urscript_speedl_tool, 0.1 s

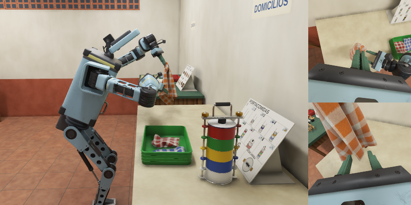R 73 377 1767, 56 53 63, 74 1 -67, 48. L 75 173 1835, 53 81 -24, -41 0 -91, 3. Base. Camera 580, 0 25 97, 100 0 0

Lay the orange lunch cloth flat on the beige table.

speedl(in_tool([0.023, -0.007, 0.039, 0.00, 0.00, 0.00]), a=5) # right
rq_move(173) # right
speedl(in_tool([0.000, 0.000, 0.000, 0.00, 0.00, 0.00]), a=5) # left
rq_move(243) # left
set_base([0.000, 0.000, 0.00])
